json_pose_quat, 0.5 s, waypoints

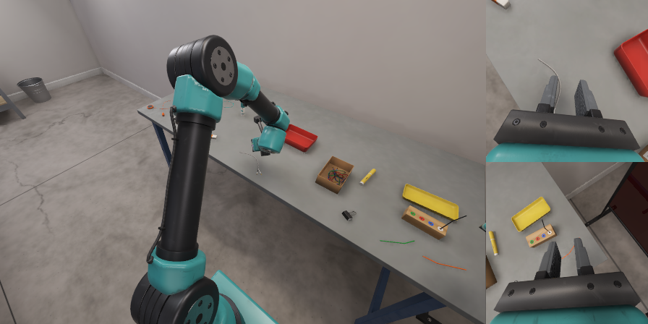R 594 -307 1025, 64 -30 -71, -41 -91 1, 26. L 620 421 900, 46 53 -71, 76 -66 0, 32. Camera 33 50 1503, 55 44 -72, 62 -78 0
{"right": {"position": [0.594, -0.307, 1.025], "rotation": [0.084, 0.904, -0.194, 0.371], "gripper": 0.026}, "left": {"position": [0.620, 0.421, 0.900], "rotation": [0.159, -0.842, -0.384, -0.343], "gripper": 0.032}}

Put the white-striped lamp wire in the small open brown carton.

{"left": {"position": [0.624, 0.437, 0.819], "rotation": [0.162, -0.839, -0.391, -0.342]}}
